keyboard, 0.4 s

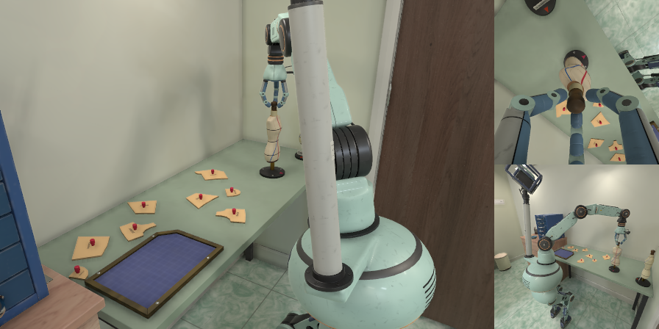R 106 333 1404, 0 100 0, -19 0 -98, 30, tips 0 -24 146, 20 12 146, -20 11 147. Base. Camera 631, 0 39 92, 100 0 0

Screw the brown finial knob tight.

> e3 x9 thumb 0 5 0 index -4 -3 1 middle 4 -2 0
